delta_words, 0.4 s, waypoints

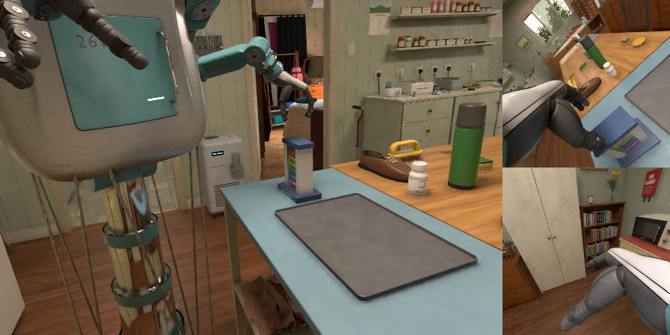R -140 -15 292, 65 71 -26, -38 0 -93, 96, tips 15 -12 123, 21 106 124, 4 106 125. L 131 154 988, 3 100 0, -96 3 -28, 64, tips 15 -8 125, 21 -87 126, 4 -87 125. Base. Camera 416, -2 30 95, 100 7 0

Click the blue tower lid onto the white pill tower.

R right 0 L up 6 tipaway 0 open 17t500510500i500491500m500491500 B500500500
